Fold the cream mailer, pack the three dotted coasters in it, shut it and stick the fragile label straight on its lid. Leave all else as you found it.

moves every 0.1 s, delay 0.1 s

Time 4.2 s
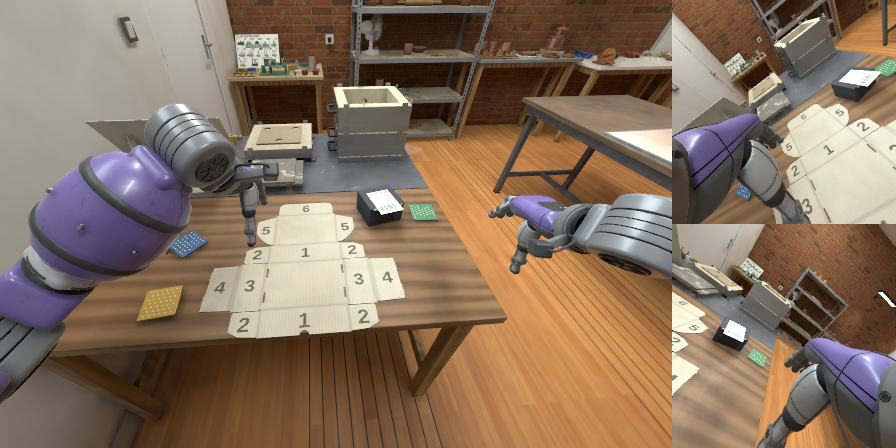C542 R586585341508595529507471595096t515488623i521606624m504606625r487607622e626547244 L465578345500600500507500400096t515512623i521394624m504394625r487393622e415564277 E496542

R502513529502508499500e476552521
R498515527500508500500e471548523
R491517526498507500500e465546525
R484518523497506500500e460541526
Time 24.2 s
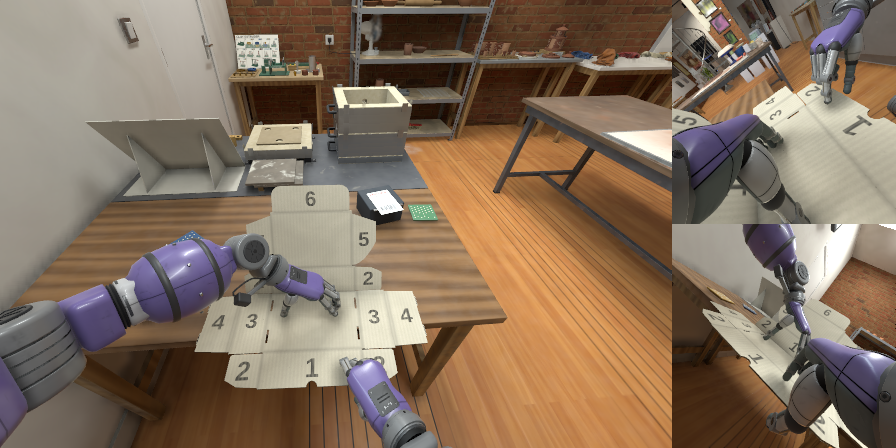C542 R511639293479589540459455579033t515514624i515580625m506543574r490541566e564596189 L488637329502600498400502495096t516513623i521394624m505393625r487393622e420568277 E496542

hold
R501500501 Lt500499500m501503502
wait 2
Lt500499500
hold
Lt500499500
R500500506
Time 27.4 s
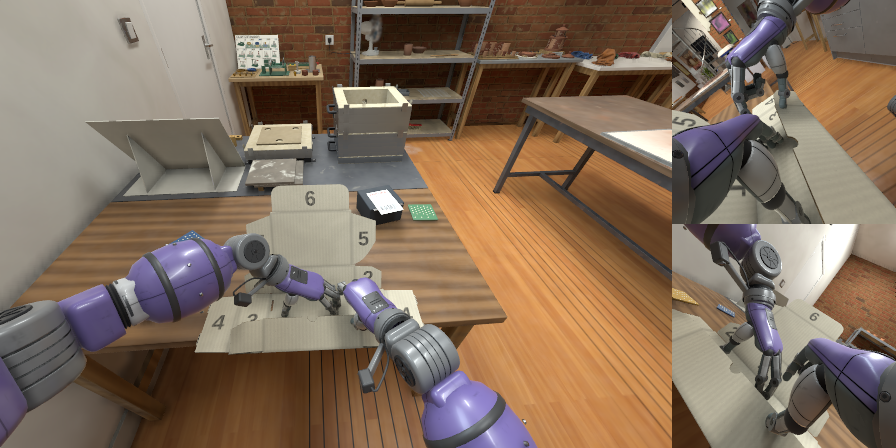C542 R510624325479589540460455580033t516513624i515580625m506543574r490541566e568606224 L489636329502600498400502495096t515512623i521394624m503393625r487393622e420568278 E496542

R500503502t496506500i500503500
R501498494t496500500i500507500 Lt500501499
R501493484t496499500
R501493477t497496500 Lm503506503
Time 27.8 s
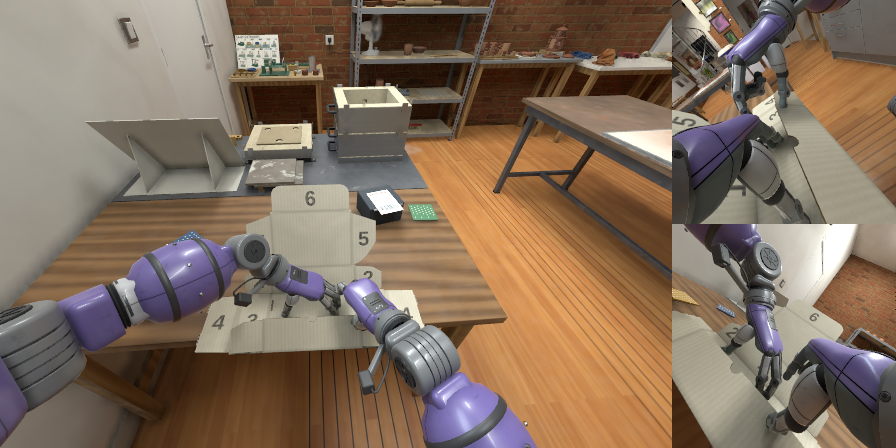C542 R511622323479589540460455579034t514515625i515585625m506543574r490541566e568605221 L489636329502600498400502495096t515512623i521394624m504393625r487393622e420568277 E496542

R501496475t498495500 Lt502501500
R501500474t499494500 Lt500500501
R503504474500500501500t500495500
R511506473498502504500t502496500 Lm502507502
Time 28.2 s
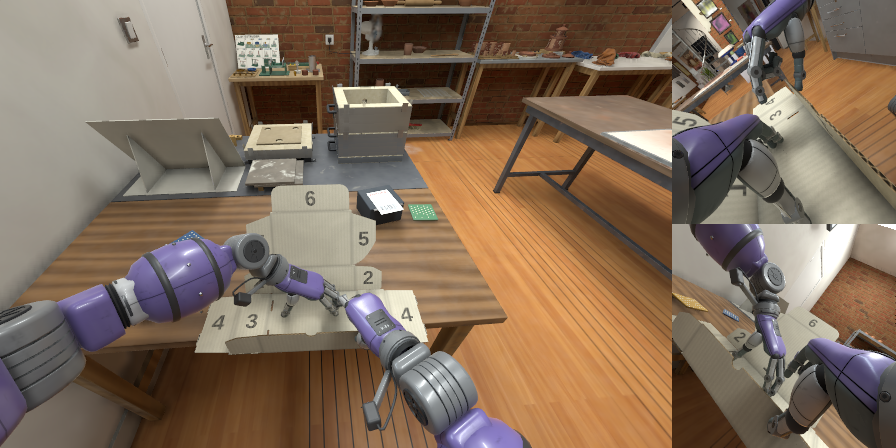C542 R511621312479589541460454579041t512509625i515587625m506543574r490541566e570603209 L489636329503600498400503495096t516513623i521394624m504393626r487393622e419568277 E496542

R521507473496504507500t503498500 L497508496499501504500
R526506486493508514500 L492499493504501504500
R527506499489511521500 L485490490509501503500m502507501
R526507505487513524500 L474490493509501502500m500504500e470488484
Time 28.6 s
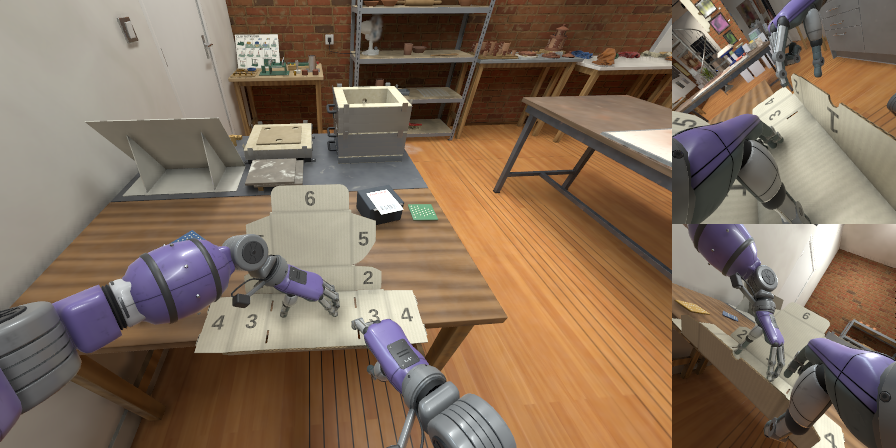C542 R520623303468588536474455586044t515506625i515587625m506543574r490541566e577598199 L486635328501600503400501496096t515512623i521394624m506398627r487393622e413567274 E496542

R525507505488513524500 L466497495507501501500m498496498e474490484
R525508505488513524500 L467503497505500501500m498494498
R523508504488513522500 L473508497503500501500
R514505502493508513500 L486512498502500500500
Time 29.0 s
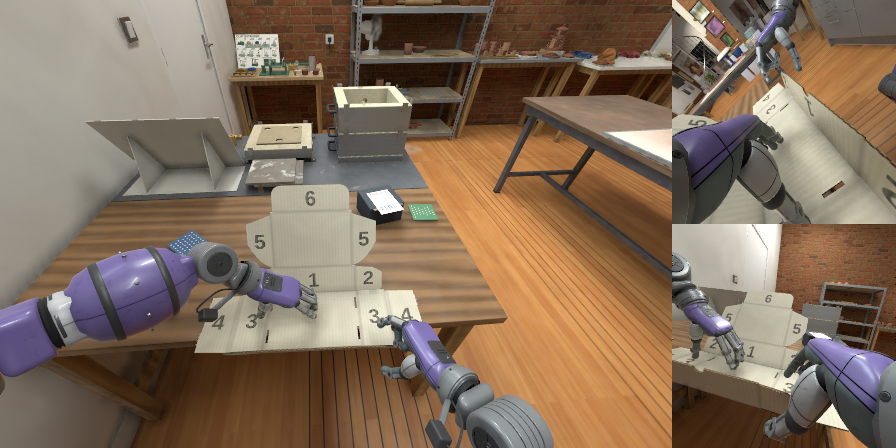C542 R530626305443577529507469595044t515506625i515587625m506543574r490541566e581595198 L473634326500599513400500496096t515512623i521394624m504395625r487393622e404564267 E496542

L495514500
L500509500
R500501500500500500500 L499507499
R500501501 Lm500499501
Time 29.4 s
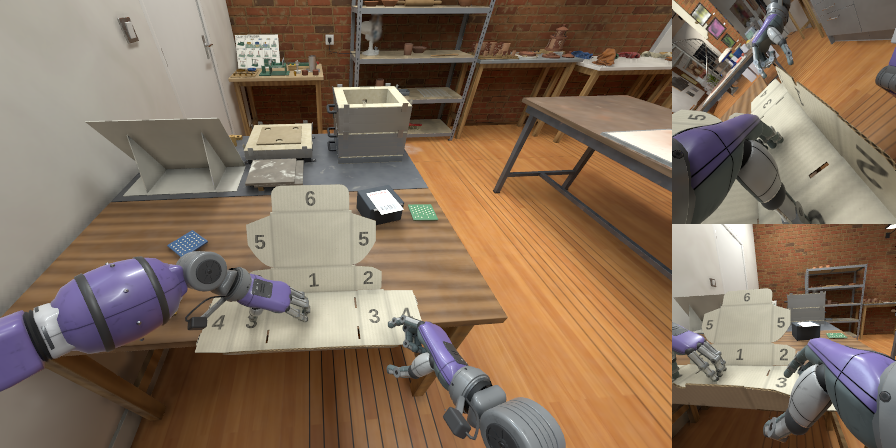C542 R532627305439574529513474596044t515506625i515587625m506543574r490541566e582595198 L471637326501599515400502496096t515513623i521394624m504394624r487393622e404566266 E496542

hold
Lt500499500
hold
L500507500m500499501
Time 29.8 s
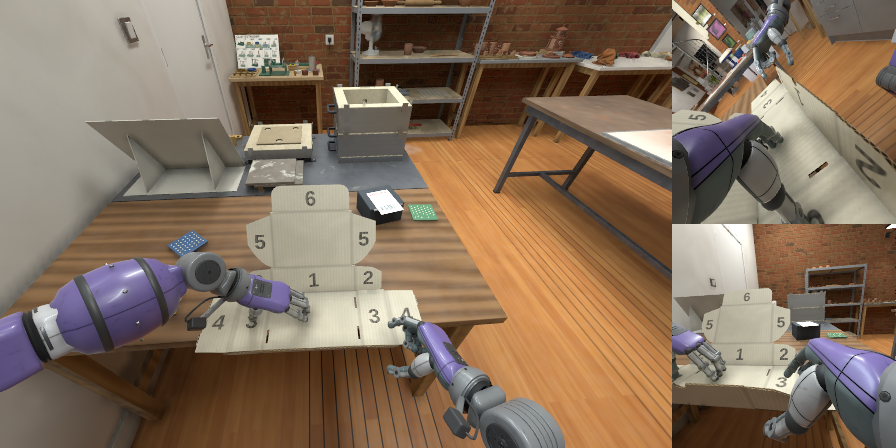C542 R532627305439574529513474596044t515506625i515587625m506543574r490541566e582595198 L471637326501599515400502496096t515513622i521394624m504394625r487393622e404566266 E496542

R499500500 Lm499499502
Li500501500
Lt500498501
R500501501
L500507500t501498500i500499500
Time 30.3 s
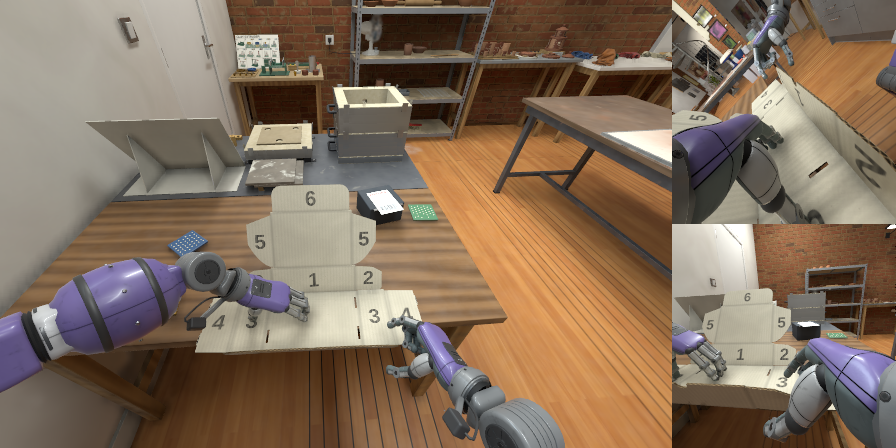C542 R532627305439574529513474596044t515506625i515587625m506543574r490541566e581595198 L471637326502599515400502496096t515513623i521395624m504394626r487393622e404566266 E496542

hold
Lt501498500
Lt501496501m499498500
hold
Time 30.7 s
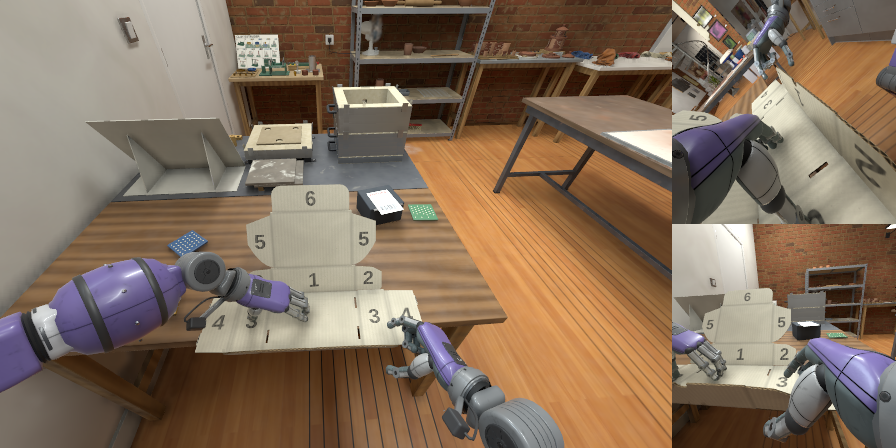C542 R532627305439574529513474596044t515506625i515587625m506543574r490541566e581595198 L471637326502599515400502497096t515513622i521394624m504394626r487393622e404566266 E496542

Lt501495501
Lt501494501
Lt501495501
Lt501497501
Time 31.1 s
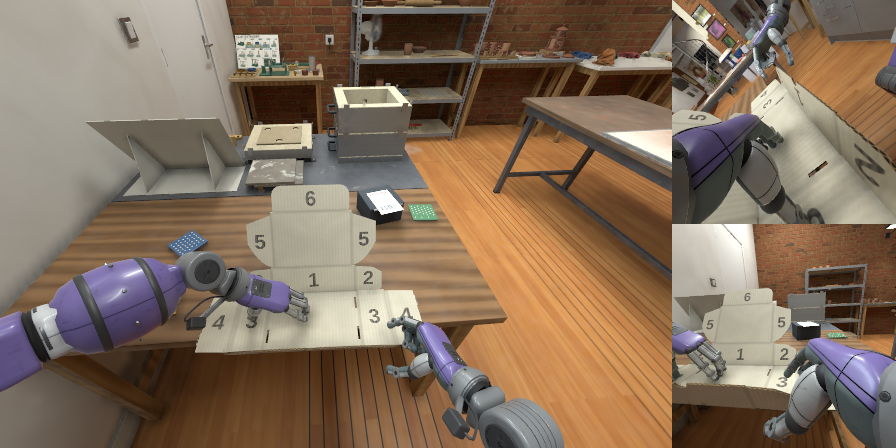C542 R532627305439574529513474596044t515506625i515587625m506543574r490541566e581595198 L471637326501599515400501497096t515511623i521394624m504393625r487393622e404565266 E496542

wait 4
Lt501496501
Lt501497500
hold
Lt501497501
Lt501496501
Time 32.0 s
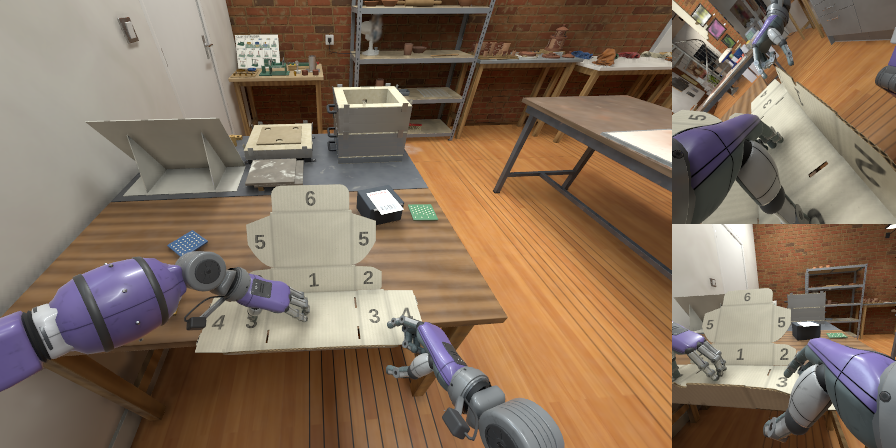C542 R532627305439574529513474596044t515506625i515587625m506543574r490541566e581595198 L471637326501599515400502497096t515511622i521394624m504394625r487393622e404566266 E496542

hold
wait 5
R500501513
R500503526
R499502532 Lm499499501
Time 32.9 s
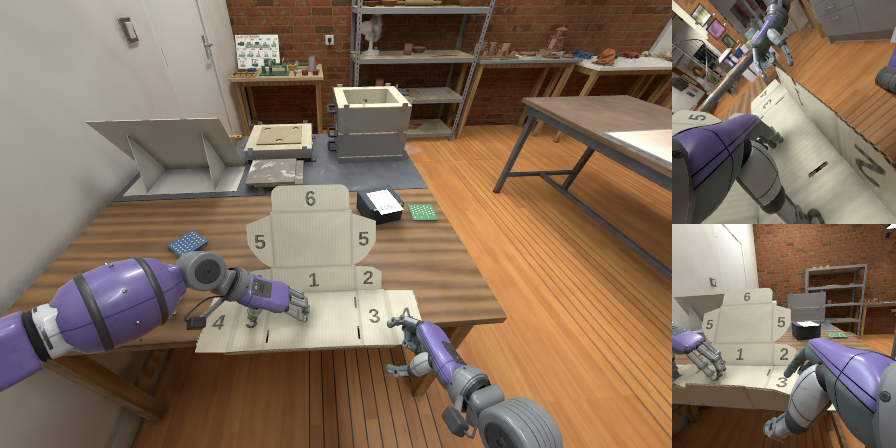C542 R532627309439574529513474596044t515506625i515587625m506543574r490541566e581597203 L471637326501599515400501496096t515511622i521394624m504393625r487393622e404566266 E496542

R497501531500499500500
R495499529
R493498529
R486498525t501502500
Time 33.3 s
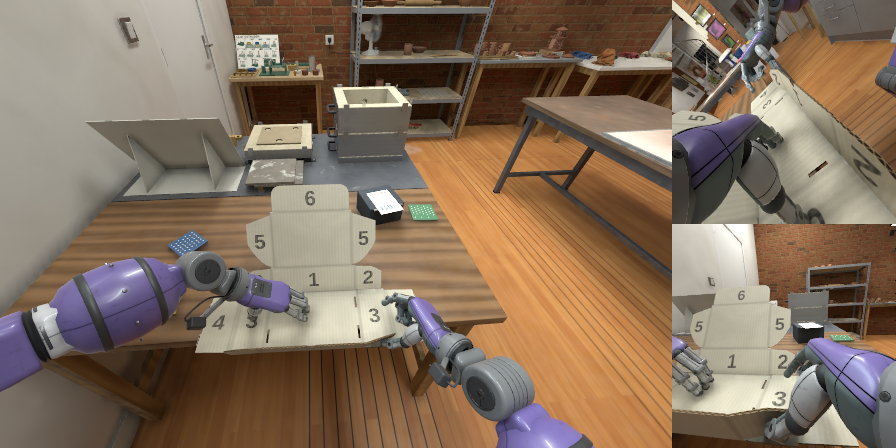C542 R530627322438574528512474596046t514504625i515587625m506543574r490541566e579601216 L471637326501599515400502496096t515511623i521394624m503393625r487393622e404566266 E496542

R479498520t501503500
R474499513
R471501506t502503500
R470503498t502503500e478505500
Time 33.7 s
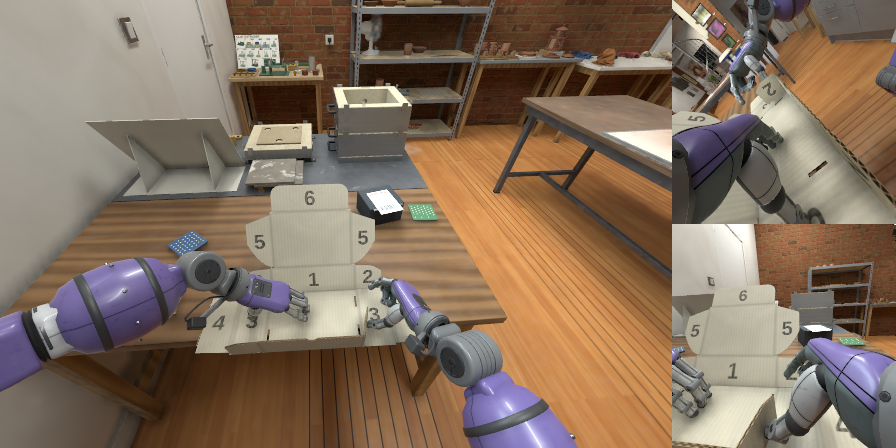C542 R521627329438574528512474596045t514506624i515587625m506543574r490541566e569605221 L471637326501599515400501496096t516511623i521394624m503393625r487393622e404565266 E496542

R472505492e489502496
R476507485e497500491 Lm501500500
R480508482e500499489
R489505488e501499492
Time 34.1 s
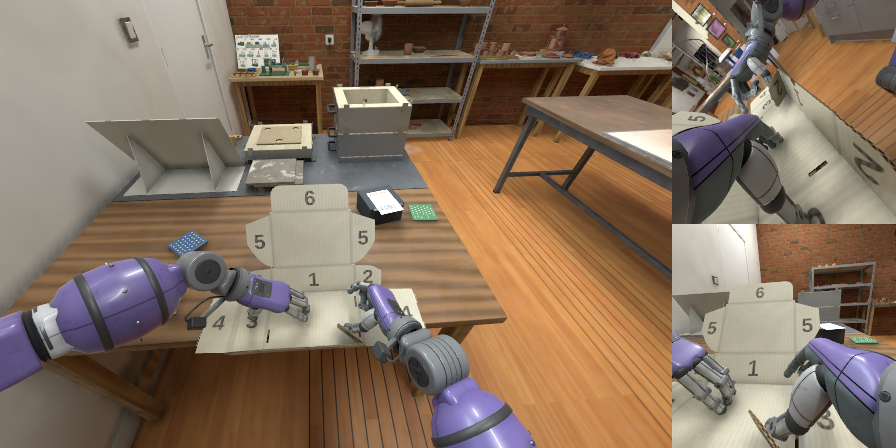C542 R510629324439574528512474596042t515509624i515587625m506543574r490541566e566605218 L471637326501599515400501496096t516510623i521394624m503393625r487393622e404565266 E496542

R497499496t501498500e501499498
R506484503e506499504
R513470508498500500500e513499512
R520469516489498502500t500498500e523497532
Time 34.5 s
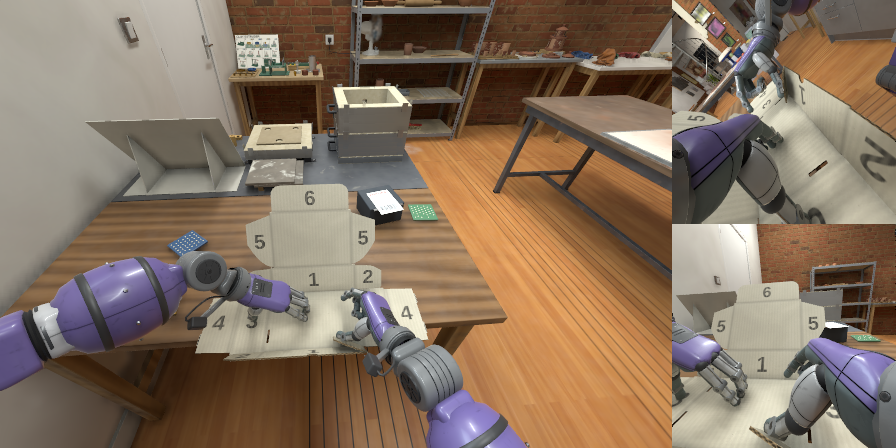C542 R510625323439574528513474596042t516508624i515587625m506543574r490541566e569605220 L471637326500599515400501496096t516510623i521394624m504393625r487393622e404565266 E496542

R525477522480496503500e530492550 Li500501500
R528483525475495503500t499499500 Lm501501501
R529487526472495504500
R529489526471495504500
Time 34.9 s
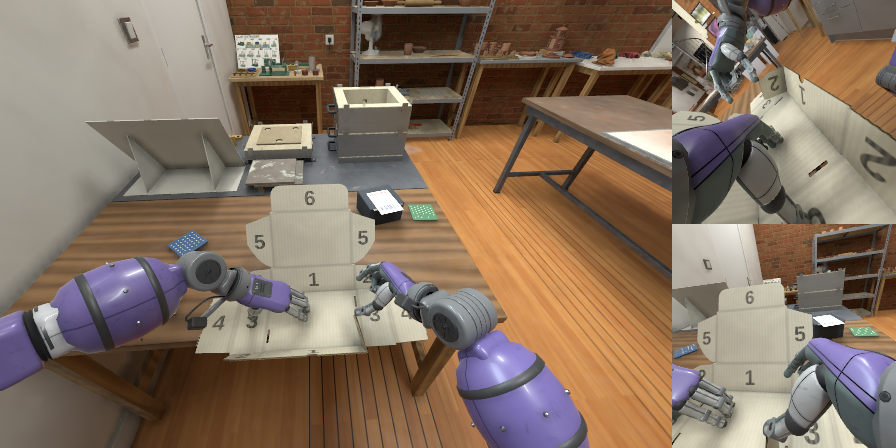C542 R520615331435576502508504600044t515506624i515587625m506543574r490541566e581600243 L471637326500599515400501496096t516511623i521394624m504393625r487393622e404565266 E496542

R528491527471494504500
R527494530472494504500 Lt500496501
R524498533475495504500
R513511536485497502500
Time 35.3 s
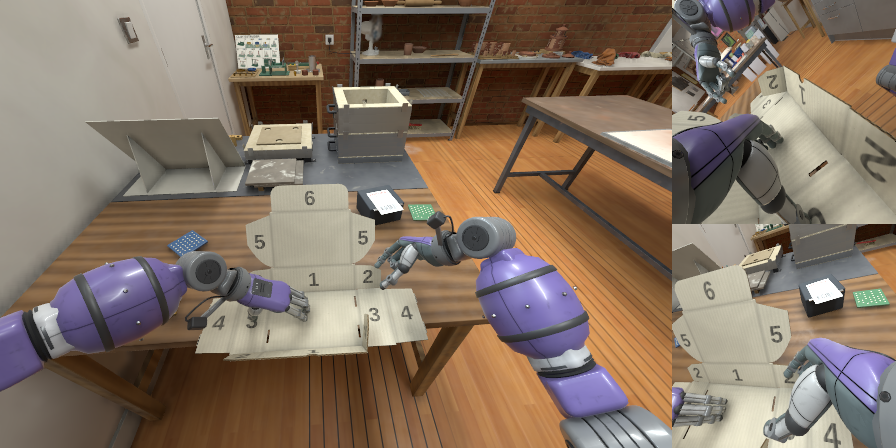C542 R532612342431564466498545589044t515506624i515587625m506543574r490541566e583588269 L471637326501599515400501496096t516511623i521394624m504393625r487393622e404565266 E496542

R501526534495499500500 Lt499496501
R490535517
R484534498
R485520483500501499500
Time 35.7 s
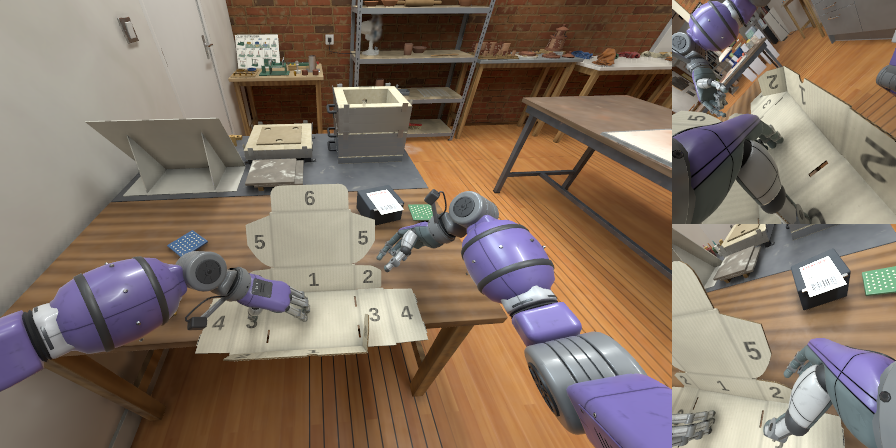C542 R531622351431559459495553585044t515506624i515587625m506543574r490541566e576586276 L471637326501599515400501496096t516511623i521394624m504393625r487393622e404565266 E496542

R490502476499501499500
R495494472496501499500 Lm501501502
R498493472492500500500
R494493474492500500500
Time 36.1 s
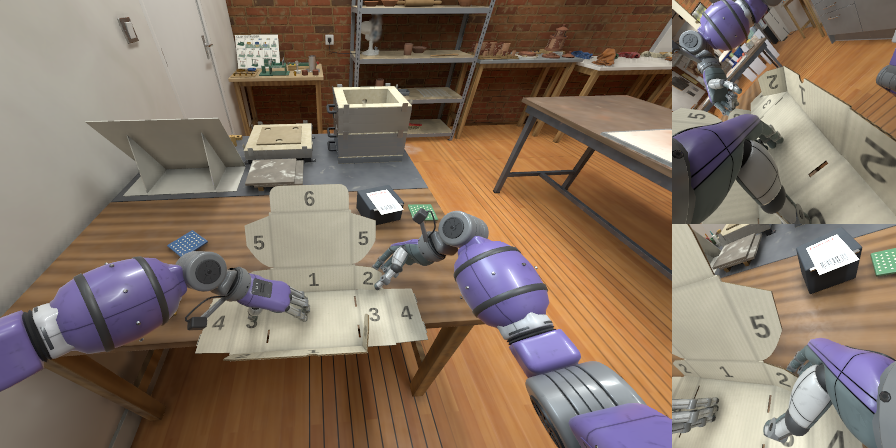C542 R528623341431559457497556583045t515506624i515589625m506543574r490541566e579591268 L471637326501599515400501496096t516510623i521395624m504393625r487393622e404566266 E496542

R488494477494500500500
R480496483i500497500 Lm501501501
R473499491501499501500i500496500
R471503496508499501500 Lm501501500
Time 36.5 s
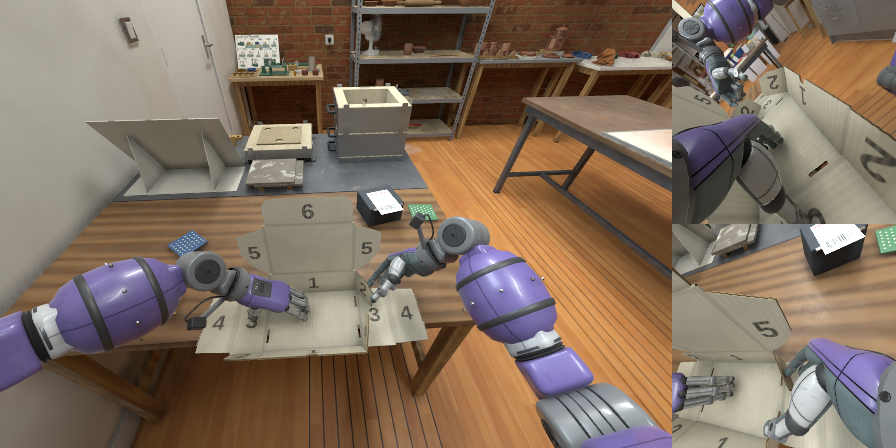C542 R521620332431556454497562579045t515506624i515589625m506543574r490541566e577593264 L471637327501599515400502496096t515510623i521395624m504394626r487393622e404566266 E496542

R472507499513499501500i500496501
R477510503516500501500
R482512506517500501500
R485513507517500501500i501501500
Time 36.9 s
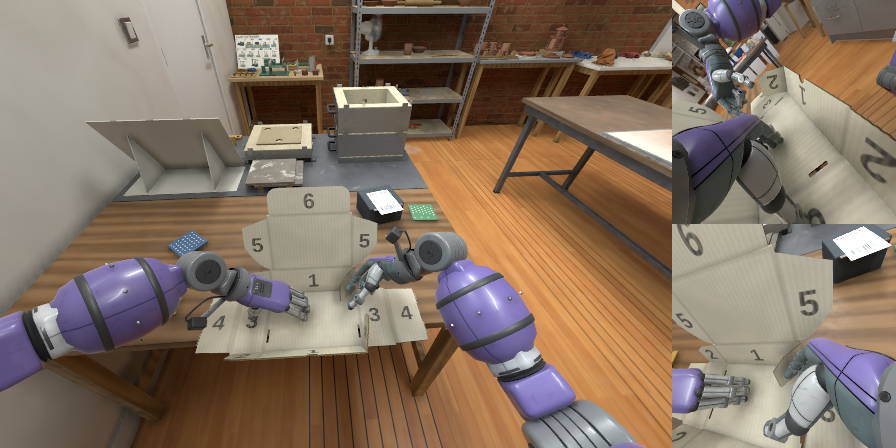C542 R510624332431563465496544590043t515506624i515584626m506543574r490541566e574598258 L471637327501599515400501496096t515510623i521395624m504393625r487393622e404566266 E496542

R487512506516500501500
R493507504510501501500i501502499 Lm501502501
R498503502i500503499
R500501501500500500500
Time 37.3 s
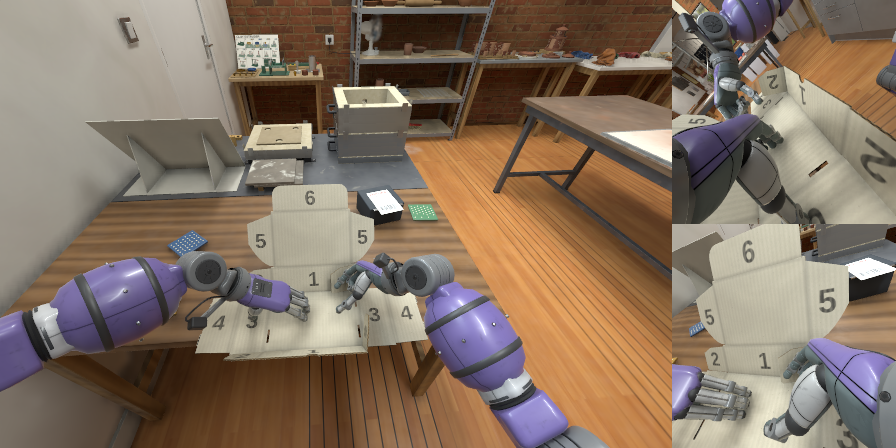C542 R506627335430568478496527596043t515506624i516585625m506543574r490541566e572600254 L471637327501599515400501496096t515510623i521395624m504393625r487393622e404566266 E496542

hold
Ri499502500
hold
Ri500502500
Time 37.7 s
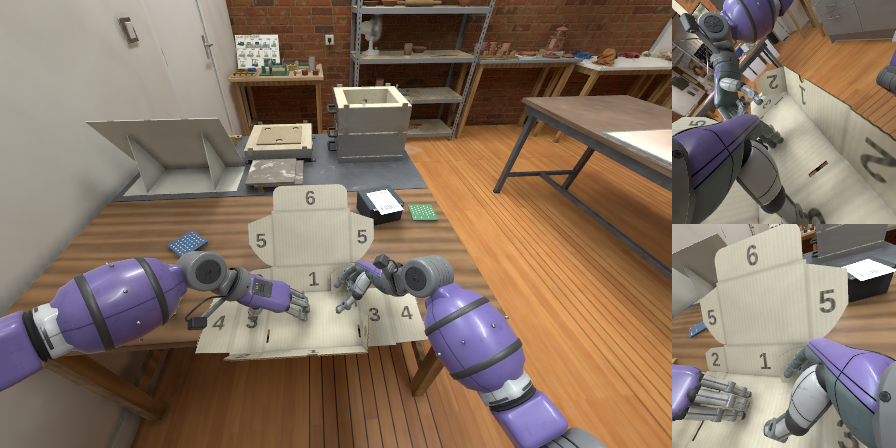C542 R506628335430568477496527596044t515506624i515587625m506543574r490541566e572600254 L471637327501599515400501496096t515510623i521395624m504393625r487393622e404566266 E496542

R502495494503493495500
R505488485507484488500
R502489484511479484500
R495496489513479483500i500501501
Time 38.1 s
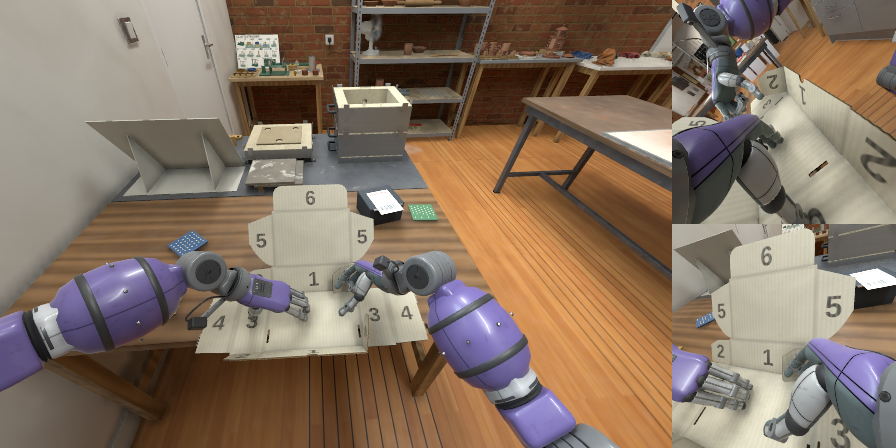C542 R508625330442577473484521596045t515506624i515588625m506543574r490541566e576598256 L471637326501599515400501496096t515510623i521395624m504393625r487393622e404566266 E496542

R488501494514479483500i500500501
R486505498514480484500i500499500
R484506499515480484500
R484507499516480484500
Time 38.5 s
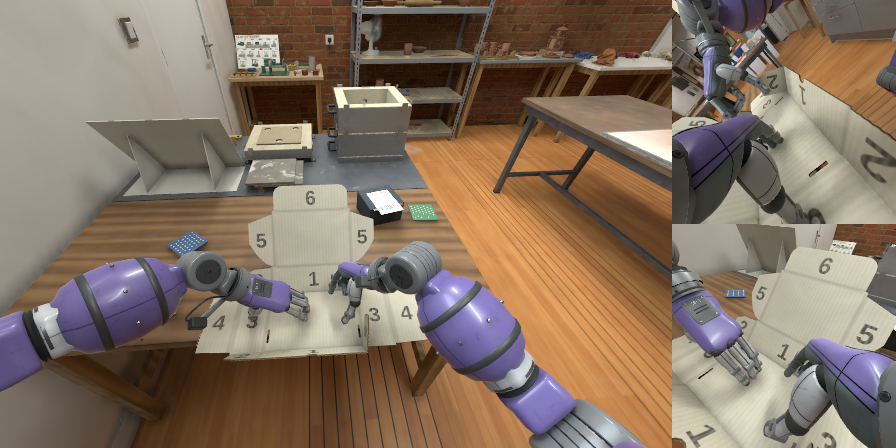C542 R504626328472593478459508591044t515506624i515588626m506543574r490541566e576595262 L471637326501599515400501496096t515510623i521395624m504393625r487393622e404566266 E496542

R484509498516480484500
R484511498515480485500
R488514499511486489500
R495517500505493495500
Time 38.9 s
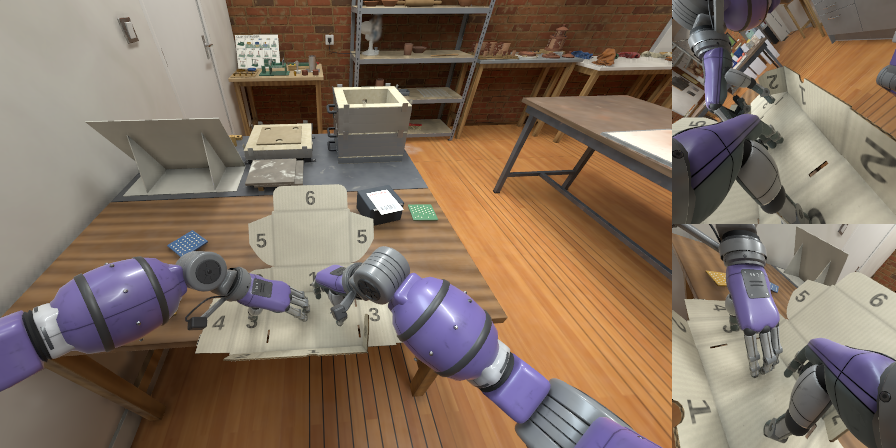C542 R498630328498600497435502576044t515506624i515588625m506543574r490541566e572594266 L471637326501599515400501496096t515510623i521395624m504393625r487393622e404566266 E496542

R499519500501498499500
R500518500
R500513500 L498491499
R501509500 L496468499
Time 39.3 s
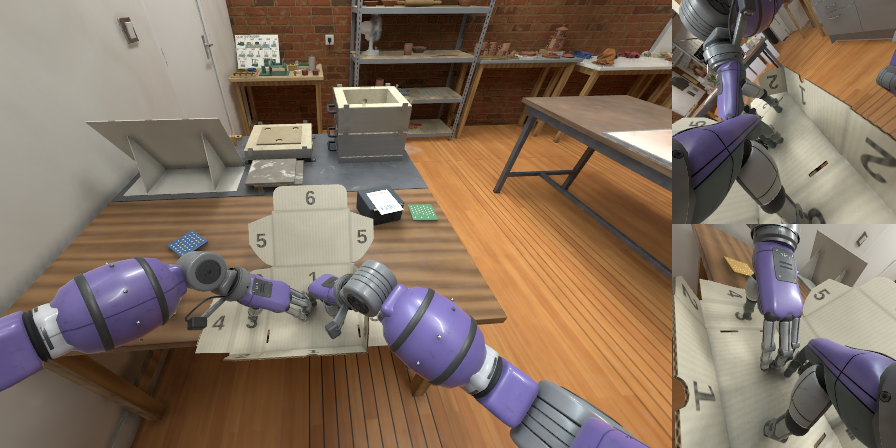C542 R497636328500600500432500573044t515506624i515586625m506543574r490541566e572595265 L471637326500599515400501496096t515509623i521395624m504394625r487393622e403565266 E496542

R502509499 L495449501t500502500
R502509499 L494445501t500504499m499499499e485473500
Rt500501500i500503500 L496463500t500505499
Ri500504500 L498485501t500503500
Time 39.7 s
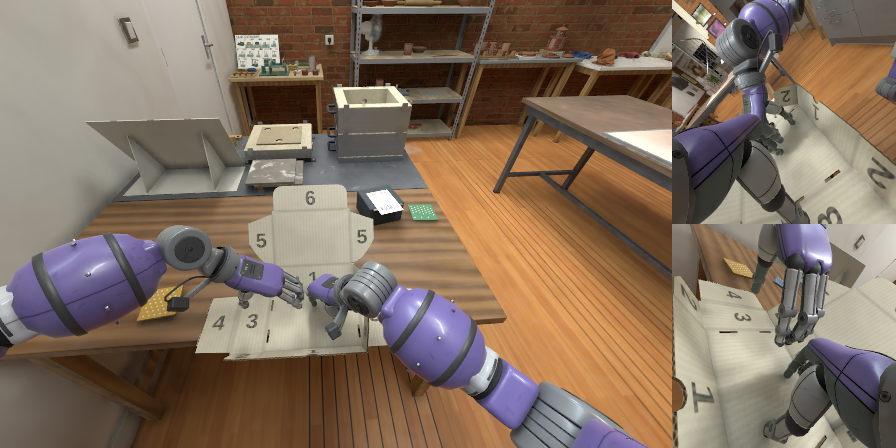C542 R497636328500600500432500573044t515505624i515585625m506543574r490541566e572595265 L468616326500599515400500496096t515510623i521395624m504395626r487393622e398555266 E496542

Lm500499500
Ri500504501
Rt500502501i500505501
Rt500502500
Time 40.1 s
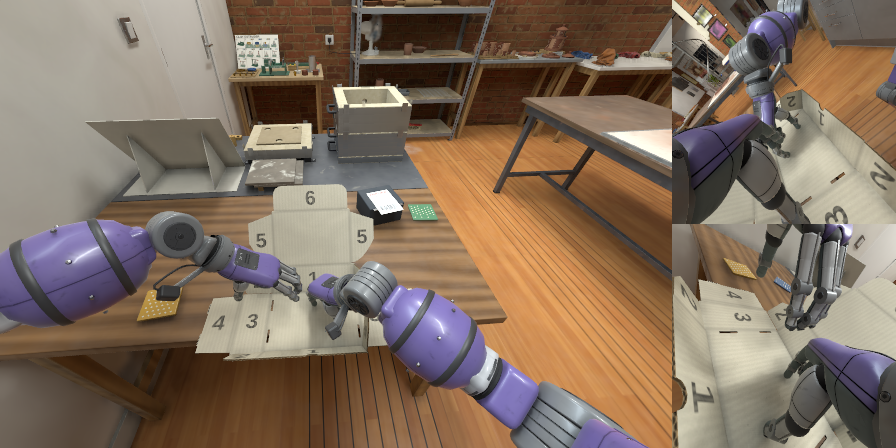C542 R497636328500600500432499573044t515505624i515585625m506543574r490541566e572595264 L468615326500599514400500496096t515513623i521395624m504394625r487393622e398555266 E496542

Rt500502500i500506500
Rt500501500 L500501502
Rt500505500i500498500
Rt500509500i500493499m500500497r500500497
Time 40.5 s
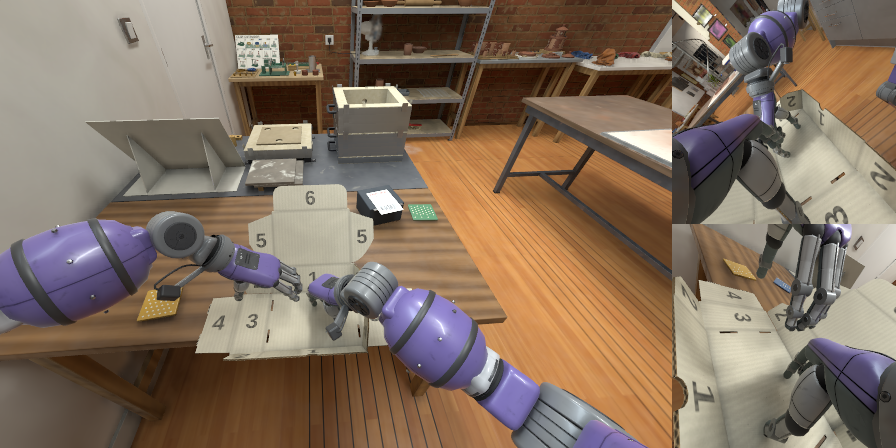C542 R497636328499600501432499573043t515506624i515585626m506543574r490541566e572595264 L468615326500599514400500496096t515512623i521395624m504394625r487393622e398555266 E496542

hold
Rt500508500i500495500m500500497
Rt501506500i501497500m500500497r500500497
Rm500500497 Li499500500m500505500r500501500
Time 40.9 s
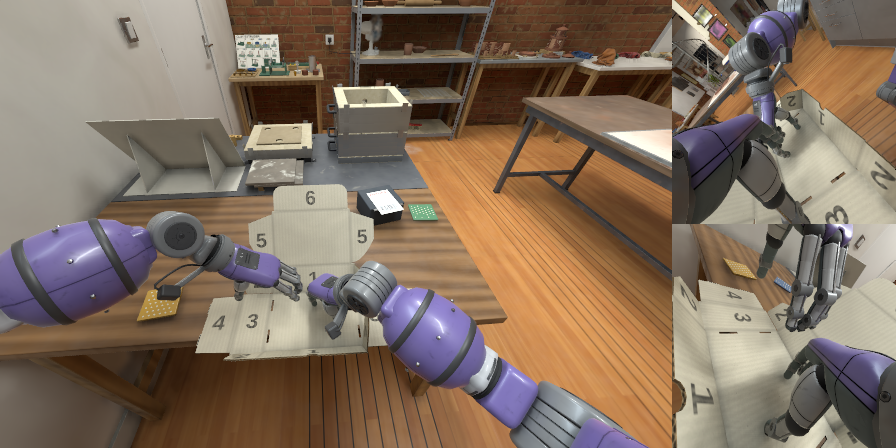C542 R497636328500600500432500573041t515508624i515584625m506543570r490541562e572595265 L468615326500599514400500496096t515512623i521395624m504394625r487393622e398555266 E496542

Rm500500497r500500497 Li497500500m500529496r500518501
Rm500500497r499501498 Li495500500m501554477r501548490
Lm502553460r502562461
Li497500500m501531455r502544449
